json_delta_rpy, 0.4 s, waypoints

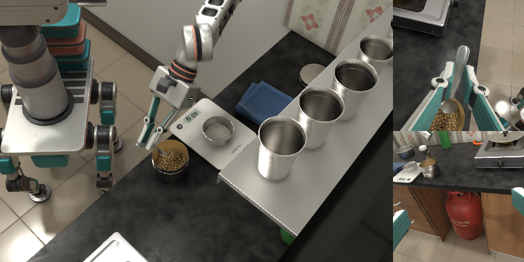R 451 -67 1048, 32 89 -33, 94 -34 -1, 144. L 519 428 1045, 48 -46 -75, -70 -72 0, 14. Camera 1131 510 1990, -56 3 -83, 4 100 1

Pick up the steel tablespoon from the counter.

{"right": {"position": {"x": 0.0, "y": -0.2, "z": -0.1}}, "left": {"position": {"x": -2.1, "y": 7.4, "z": -110.3}, "rotation": {"roll": 9.0, "pitch": 9.0, "yaw": 0.5}, "grip": 0.00}}
